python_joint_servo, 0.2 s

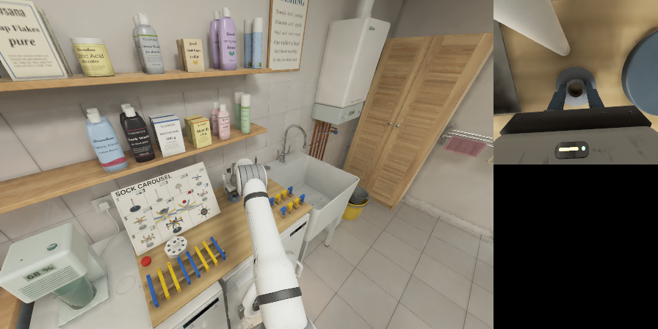R joints 12 64 59 7 46 -32, 794 -141 922, 20 5 -98, 25 -97 1, 38. Torso joints 604. Base. Camera 6 115 1658, 78 -34 -52, -40 -92 0
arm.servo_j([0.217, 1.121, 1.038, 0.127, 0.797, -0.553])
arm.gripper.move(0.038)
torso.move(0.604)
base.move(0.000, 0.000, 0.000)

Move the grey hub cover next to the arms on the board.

arm.servo_j([0.217, 1.119, 1.043, 0.127, 0.795, -0.553])
arm.gripper.move(0.000)
